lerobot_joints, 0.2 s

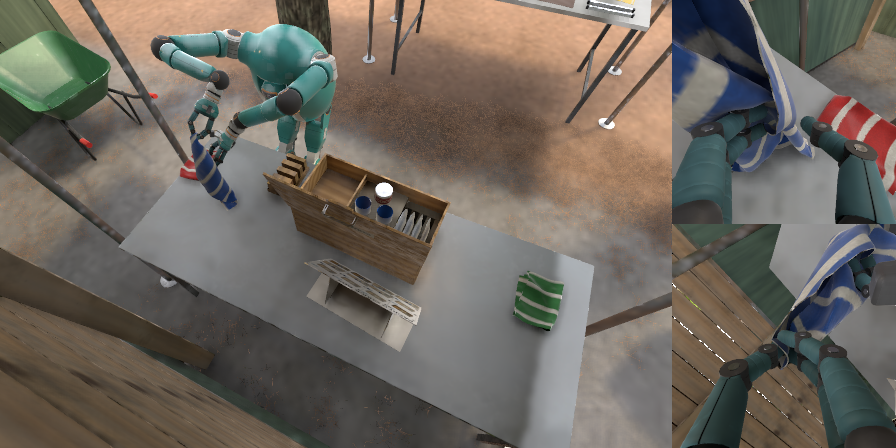R joints 128 54 -84 115 55 -92 -45, 586 -88 366, 82 -16 -55, -33 65 -68, 0, tips 0 -4 147, 12 1 146, -12 5 148. L joints 126 34 -110 107 -154 48 9, 566 -109 184, 70 -45 -55, -62 -77 -15, 36, tips 0 27 145, 12 -26 147, -12 -26 147. Torso joints 425. Base. Camera 1235 861 1382, -43 -23 -87, -42 91 -3
{"right_j1.pos": 127.8, "right_j2.pos": 54.3, "right_j3.pos": -84.1, "right_j4.pos": 115.2, "right_j5.pos": 55.1, "right_j6.pos": -91.8, "right_j7.pos": -44.7, "right_grip.pos": 0, "right_thumb_x.pos": 0.0, "right_thumb_y.pos": -4.4, "right_thumb_z.pos": 146.5, "right_index_x.pos": 11.5, "right_index_y.pos": 1.4, "right_index_z.pos": 145.7, "right_middle_x.pos": -11.5, "right_middle_y.pos": 5.0, "right_middle_z.pos": 147.8, "left_j1.pos": 125.5, "left_j2.pos": 34.0, "left_j3.pos": -110.1, "left_j4.pos": 107.3, "left_j5.pos": -154.2, "left_j6.pos": 48.4, "left_j7.pos": 9.0, "left_grip.pos": 29, "left_thumb_x.pos": 0.0, "left_thumb_y.pos": 27.3, "left_thumb_z.pos": 145.5, "left_index_x.pos": 11.5, "left_index_y.pos": -26.1, "left_index_z.pos": 146.6, "left_middle_x.pos": -11.5, "left_middle_y.pos": -26.1, "left_middle_z.pos": 146.8, "t1.pos": 425.0, "forward.pos": 0.0, "left.pos": 0.0, "turn_left.pos": 0.0}

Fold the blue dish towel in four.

{"right_j1.pos": 127.8, "right_j2.pos": 54.3, "right_j3.pos": -84.1, "right_j4.pos": 115.2, "right_j5.pos": 55.1, "right_j6.pos": -91.8, "right_j7.pos": -44.7, "right_grip.pos": 0, "right_thumb_x.pos": 0.0, "right_thumb_y.pos": 26.5, "right_thumb_z.pos": 125.3, "right_index_x.pos": 11.5, "right_index_y.pos": -19.4, "right_index_z.pos": 133.2, "right_middle_x.pos": -11.5, "right_middle_y.pos": -21.3, "right_middle_z.pos": 132.4, "left_j1.pos": 125.6, "left_j2.pos": 34.7, "left_j3.pos": -109.8, "left_j4.pos": 108.0, "left_j5.pos": -154.2, "left_j6.pos": 48.9, "left_j7.pos": 9.4, "left_grip.pos": 22, "left_thumb_x.pos": 0.0, "left_thumb_y.pos": 22.3, "left_thumb_z.pos": 145.5, "left_index_x.pos": 11.5, "left_index_y.pos": -21.1, "left_index_z.pos": 146.6, "left_middle_x.pos": -11.5, "left_middle_y.pos": -21.1, "left_middle_z.pos": 146.8, "t1.pos": 425.1, "forward.pos": 0.0, "left.pos": 0.1, "turn_left.pos": 0.0}
